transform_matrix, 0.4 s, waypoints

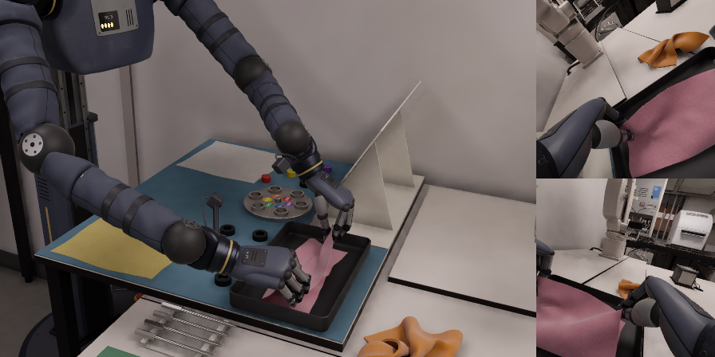R 703 -158 57, 27 55 -79, 89 17 42, 0, tips 13 44 125, 22 52 126, 4 51 126, -13 47 122, -28 49 109. L 658 47 43, 1 -7 -100, -98 -18 0, 0, tips 17 -42 126, 23 -53 126, 4 -49 127, -13 -47 121, -27 -49 110. Base. Camera 1152 -938 670, -50 76 -41, 83 56 2
right matrix: -0.365 0.892 0.269 0.703 0.820 0.171 0.546 -0.158 0.441 0.419 -0.794 0.057; gripper: 0.000; thumb: 0.013 0.044 0.125; index: 0.022 0.052 0.126; middle: 0.004 0.051 0.126; ring: -0.013 0.047 0.122; little: -0.028 0.049 0.109
left matrix: 0.180 -0.984 0.012 0.658 -0.981 -0.180 -0.068 0.047 0.069 0.001 -0.998 0.043; gripper: 0.000; thumb: 0.017 -0.042 0.126; index: 0.023 -0.053 0.126; middle: 0.004 -0.049 0.127; ring: -0.013 -0.047 0.121; little: -0.027 -0.049 0.110
base: 0.000 0.000 0.000

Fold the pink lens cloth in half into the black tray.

right matrix: -0.364 0.891 0.269 0.699 0.820 0.170 0.546 -0.159 0.441 0.420 -0.793 0.056; thumb: 0.016 0.059 0.120; index: 0.020 0.044 0.123; middle: 0.004 0.047 0.124
left matrix: 0.181 -0.983 0.012 0.653 -0.981 -0.181 -0.067 0.046 0.068 0.000 -0.998 0.041; thumb: 0.016 -0.057 0.121; index: 0.021 -0.042 0.123; middle: 0.005 -0.044 0.124
